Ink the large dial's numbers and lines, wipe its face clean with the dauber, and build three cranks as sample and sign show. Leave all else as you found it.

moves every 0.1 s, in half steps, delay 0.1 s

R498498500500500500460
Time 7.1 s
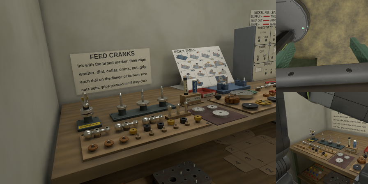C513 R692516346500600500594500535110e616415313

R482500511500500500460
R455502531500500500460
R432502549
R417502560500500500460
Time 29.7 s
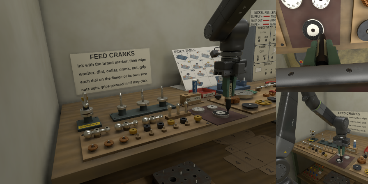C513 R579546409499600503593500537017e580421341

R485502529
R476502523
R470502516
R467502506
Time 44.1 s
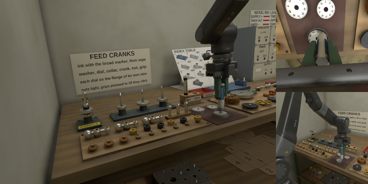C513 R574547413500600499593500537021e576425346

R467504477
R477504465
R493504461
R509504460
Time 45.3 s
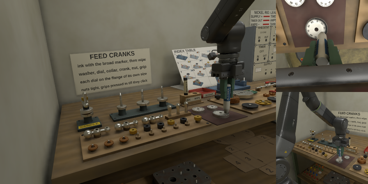C513 R577547408499600499593501537021e579423343

R472504527
R464504515
R461504499
R461504489
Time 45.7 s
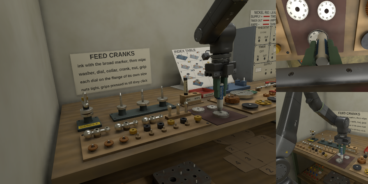C513 R573547414500600500593500537021e576425347

R475504486
hold
hold
hold
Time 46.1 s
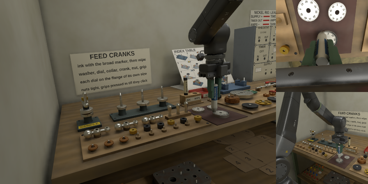C513 R568547412500600500593500537021e574425346

R494504479
R489504461
R500504453
R517504458
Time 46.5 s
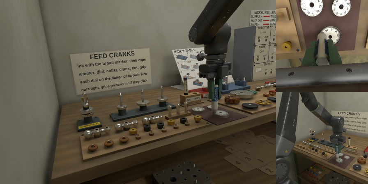C513 R566547408500600500593500537021e574423343

R535504469
R543504482
R545504500
R540504517
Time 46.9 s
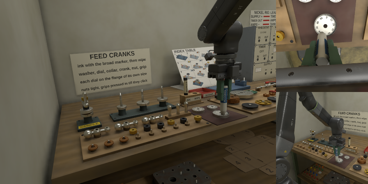C513 R573547403499600500593501537021e577421339

R528504531
R513504540
R496504543
R480504538
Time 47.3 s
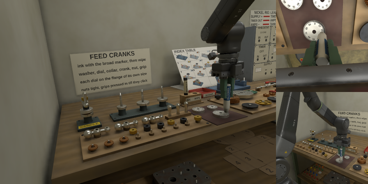C513 R578547410499600499593501537021e579423344

R466504525
R457504508
R456504492
R461504475
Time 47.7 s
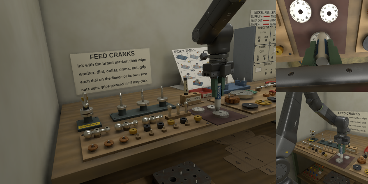C513 R571547414500600500593500537021e576425347

R474504460
R489504453
R508504454
R525504459
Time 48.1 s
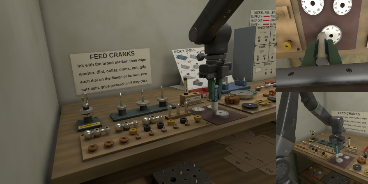C513 R567547407500600500593500537021e574423342

R540504472
R549504489
R546504508
R539504525
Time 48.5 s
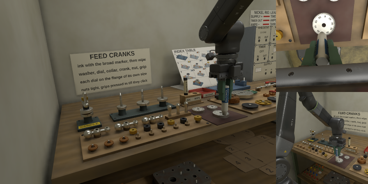C513 R575547403499600500593501537021e577421339

R523504538
R506504546
R485504543
R470504536
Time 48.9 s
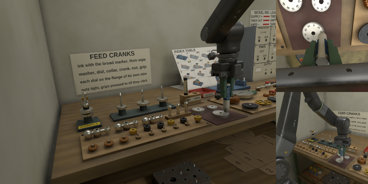C513 R578547411500600499593501537021e579423345

R458504518
R453504500
R458504481
R466504468
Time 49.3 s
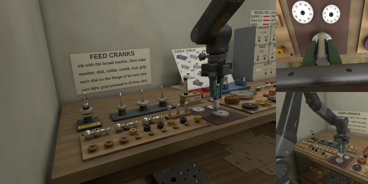C513 R570547414500600500593500537021e575425347

R482504455
R499504449
R518504454
R532504464
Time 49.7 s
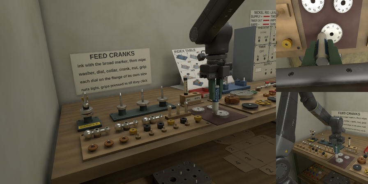C513 R567547405500600500593500537021e574423342

R543504480
R548504497
R544504518
R534504532
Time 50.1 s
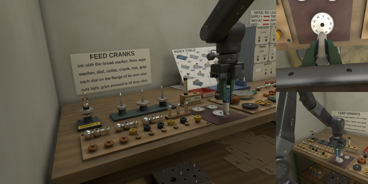C513 R576547403499600500593501537021e578421339

R516504542
R498504545
R479504540
R465504531
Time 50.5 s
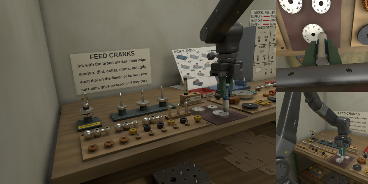C513 R578547412500600499593501537021e579424345

R455504510
R454504492
R459504475
R471504463
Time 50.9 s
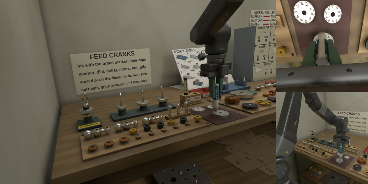C513 R569547414500600500593500537021e575425347

R484504470
hold
hold
hold
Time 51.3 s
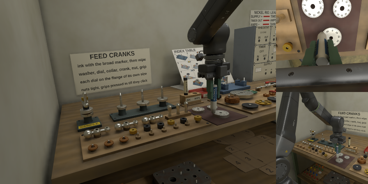C513 R566547409500600500593500537021e573424344

R499496496
R498486502
R497470531
R497460560
R497464582
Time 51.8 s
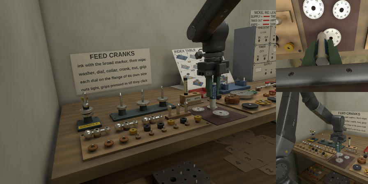C513 R565544412499600500593501537021e574424344

R495470594
R496474600
R496474600
R494474601
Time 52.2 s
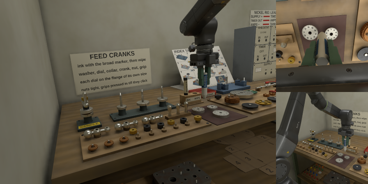C513 R564537432500600499593501537021e573430354

R495476596
R496480580
R497484560
R497490531
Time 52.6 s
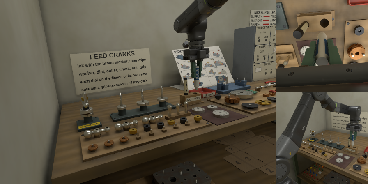C513 R563532453500600499593501537021e571440367

R499496508
hold
R500498498
R500502498
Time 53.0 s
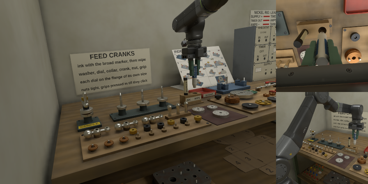C513 R563531457500600500593501537021e571442370

R500524498
R502546498500502498500
R502548498
R500538498
